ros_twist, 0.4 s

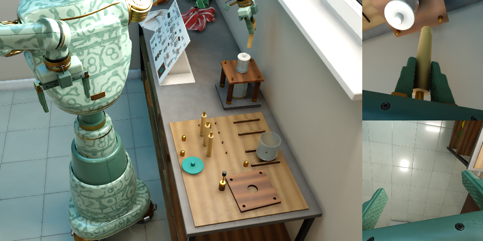R 430 -180 578, 1 0 -100, 0 100 0, 110. L 134 768 364, 33 21 -92, -56 83 -1, 21. Base. Camera 1282 -358 1314, -59 39 -70, 53 85 3

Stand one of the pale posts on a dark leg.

right_twist: {linear: {x: 0.000, y: 0.000, z: 0.000}, angular: {x: 0.00, y: 0.00, z: 0.00}}
right_gripper: {position: 0.110}
left_twist: {linear: {x: 0.002, y: 0.070, z: -0.111}, angular: {x: 0.00, y: 0.00, z: 0.13}}
left_gripper: {position: 0.010}
cmd_vel: {linear: {x: 0.000, y: 0.000}, angular: {z: 0.000}}
